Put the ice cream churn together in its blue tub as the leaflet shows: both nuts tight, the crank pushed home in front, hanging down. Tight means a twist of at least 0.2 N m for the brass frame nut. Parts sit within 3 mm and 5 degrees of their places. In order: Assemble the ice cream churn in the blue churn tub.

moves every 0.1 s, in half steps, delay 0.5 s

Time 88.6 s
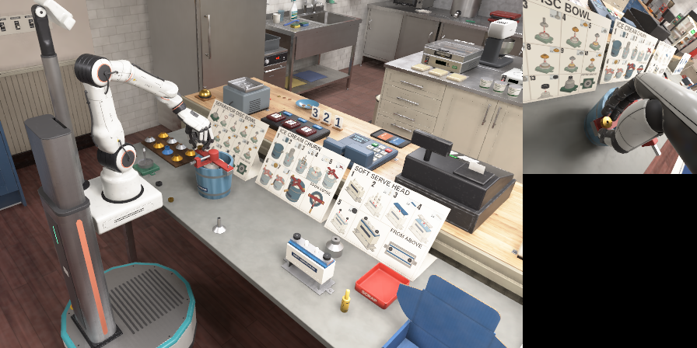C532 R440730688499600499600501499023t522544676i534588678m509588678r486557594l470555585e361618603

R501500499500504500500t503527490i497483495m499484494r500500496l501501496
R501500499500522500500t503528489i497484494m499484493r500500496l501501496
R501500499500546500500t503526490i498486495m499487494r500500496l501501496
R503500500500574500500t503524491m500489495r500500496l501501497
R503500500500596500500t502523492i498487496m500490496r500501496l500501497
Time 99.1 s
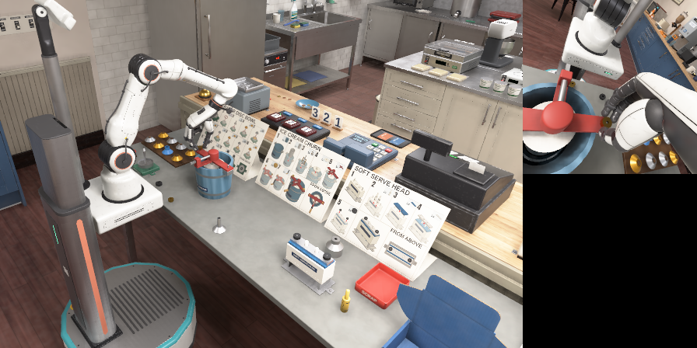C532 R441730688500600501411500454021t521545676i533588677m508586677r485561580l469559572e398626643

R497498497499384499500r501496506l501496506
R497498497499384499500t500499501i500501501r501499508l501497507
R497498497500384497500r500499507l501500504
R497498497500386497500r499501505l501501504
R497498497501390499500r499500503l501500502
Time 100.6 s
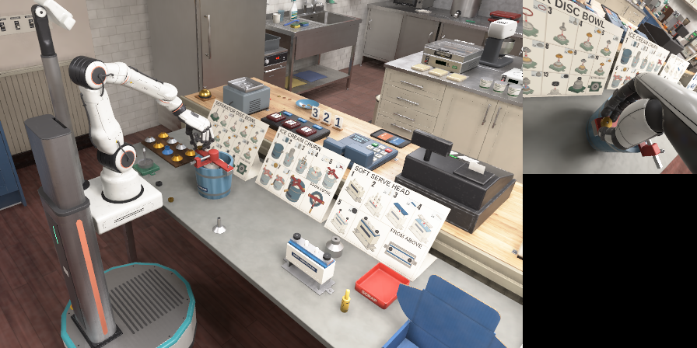C532 R440730688500600499600500507019t522546678i534586679m509586679r486557594l470556585e361618602

R501498501500574500500r500501496l500501497
R503498500500596500500r500501496l500501497
R503498500499610501500t502522492r500501496l500501497
R503498500499616501500
R503500500497614503500t502521493i497489497m500492497r500501497l500501497
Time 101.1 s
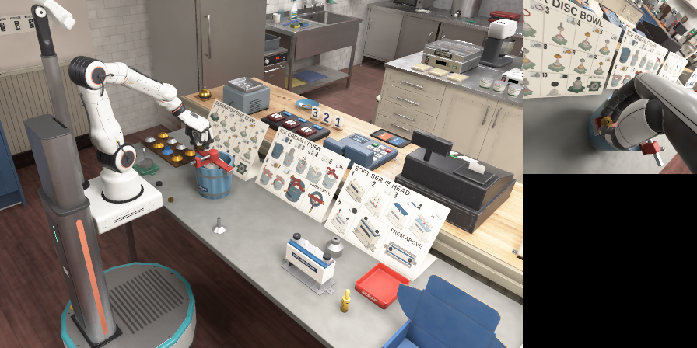C532 R439730688500600500600500495016t522549676i534586678m508586677r486557587l470557579e363617606

R503500497497616503500
R501500496499616501500i497489496r499502498
R500500497500614503500
R500500497500616503500t503519494i498490496m500493497r499502499
R498500496501616501500
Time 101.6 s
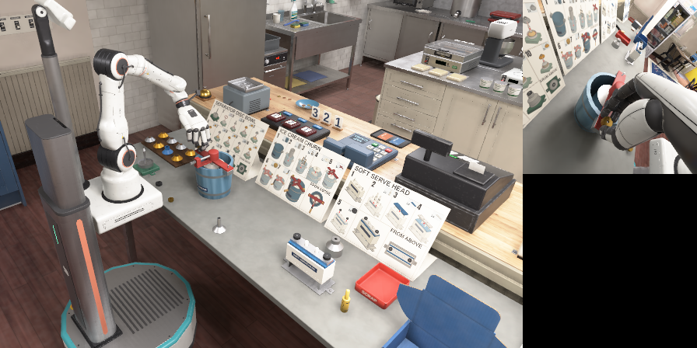C532 R440730689501600501543500410015t521549676i534585678m509586677r486558582l469559574e378619634

R498498496503614503500
R498498496503608503500t502521493
R498498496503588503500
R497498497504564501500t502516495i498492498m499494498
R497498497503532500500t501505498i499497499m500498499
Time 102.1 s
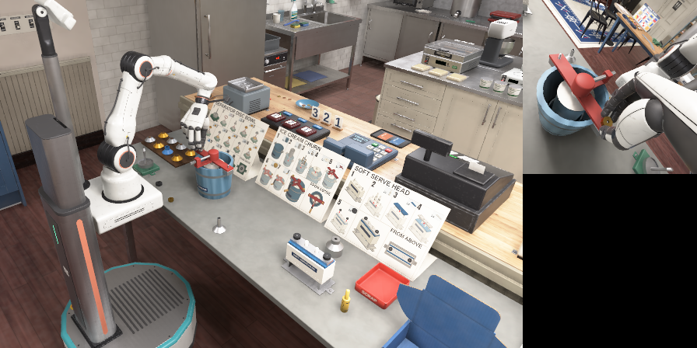C532 R441730689501600499438500421016t521549676i534585678m509586677r485560579l469559572e395626646

R496496499503504500500t501500500i500501500m500501500
R497496500503476500500t501499500i500502500
R499494499501450501500t500499500i500502500m500502500
R497496500500420500500t500499500i500502500m500503500
R497498500500398500500t499496500i500504500m500505500r500499502l500499502
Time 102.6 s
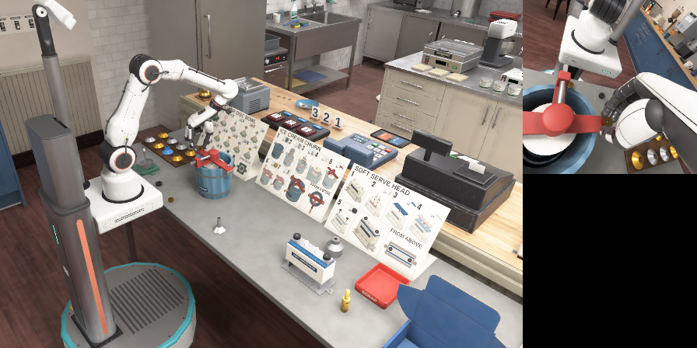C532 R441730688500600499402500479016t521548676i534585678m509586677r485561579l469559572e399625640

R497500500499386499500t500495500r501496504
R499500499499384499500t500497500m500502501r500498508l501497507
R500498500499382499500i500501500r500499506l501499504
R499498499497384497500r500500504l501498507
R499498499497384497500r500500503l501499506
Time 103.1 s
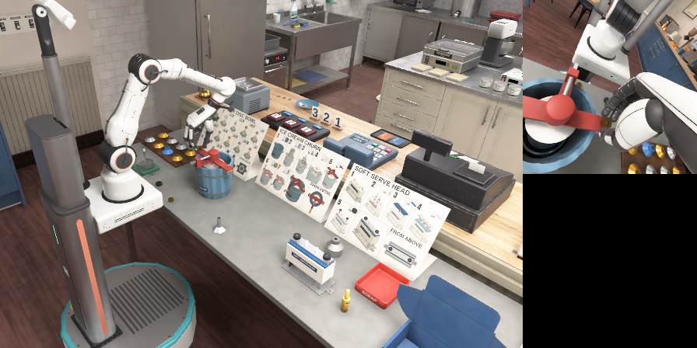C532 R440729688500600501421501438023t522545677i534588678m509589677r485561579l469559572e396626645

R499498499499386499500r500500503
R499496499500384500500r500500503
R497496497501386499500r500500503l500500501
R497498497501386499500r500500503
R498500496501396499500t500503500i500497500m500497500
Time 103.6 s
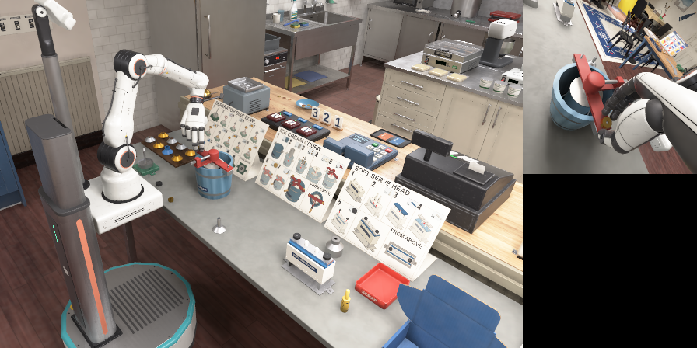C532 R440730688500600500530500405030t521541677i534592678m509592678r486557589l469556582e381620637

R500500497501420499500t500505500i500495500m500495500
R500500497503446497500t500505500i500495500m500495500
R499498499503472497500t500505500i500495500m500495500
Rt500502499i500499499m500499499l501500500
Rt501513496i499494498m500494497r500500498l501500498
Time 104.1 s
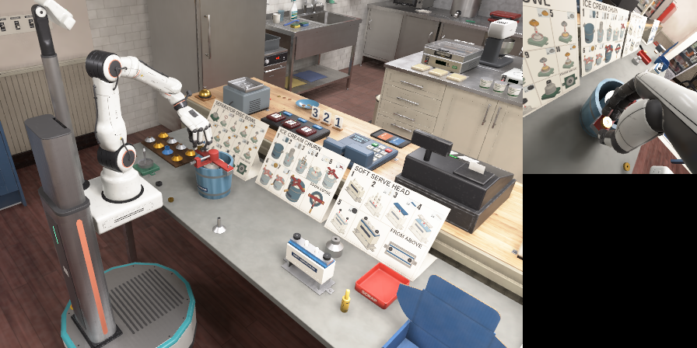C532 R440730688499600499598501481028t521541677i534591678m509591678r486557593l469556584e365617609

R500500500t502523492i498489496m499488494r500500496l501501496
R500498500501502501500t503529489i497485495m499485493r500500496
R501498501501520501500r500500496l501501496
R501498501500546500500t503528490i497485495m500485494r500500496l501501497
R501498501499574499500r500501496l501501497
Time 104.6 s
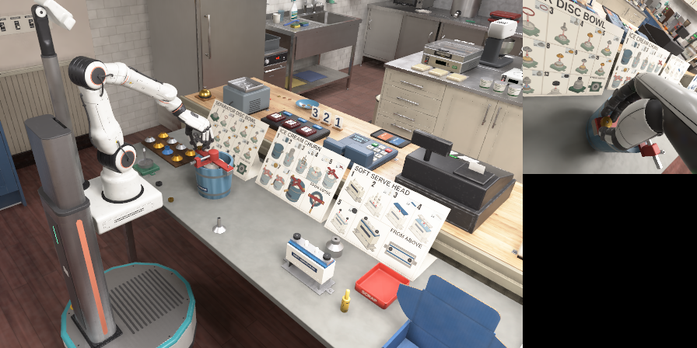C532 R440730688500600499600500507019t522547676i534587678m509587678r486558593l470556584e361618602

R501498501500596500500r500501496l500501497
R501498501499608501500
R503498500499614501500t503526490i498487495m499487494r499501496l500501497
R503498500499616501500t503525491i498488496m499488495r499501496l500501497
R503498500499616501500t503524492l500501497
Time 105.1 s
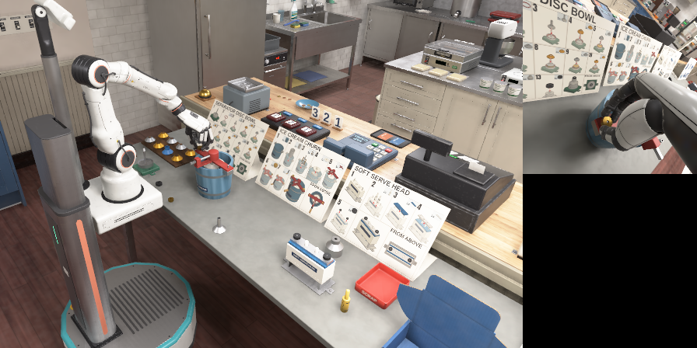C532 R440730688500600501596500473015t521549676i533585677m509585677r486558586l470558578e366617611

R503500500500616503500t503523492i498489496m499489495r500502498
R501500499500614503500l500500499
R503498497500614503500t503522492
R501498496500614503500
R501498496501614501500
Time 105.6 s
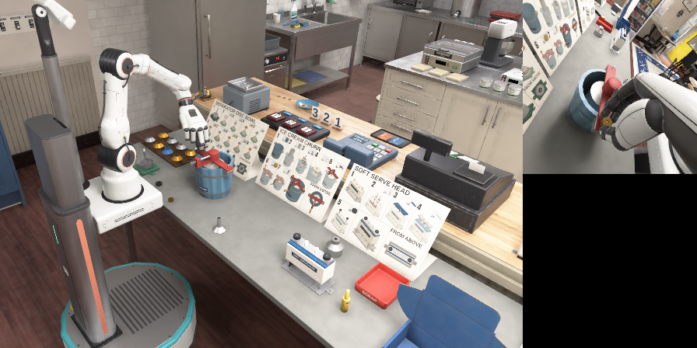C532 R440730688501600501532500405015t521549676i534585678m509585678r486559581l469559573e382620639

R498498496504608501500t503524491i497488496m500489495
R498498496504588501500
R498498496503562503500t502519494i498490497m500491497
R497496497503532503500t501507498i500497499m500497499
R497496497503506500500t500499500i501501500m500501500
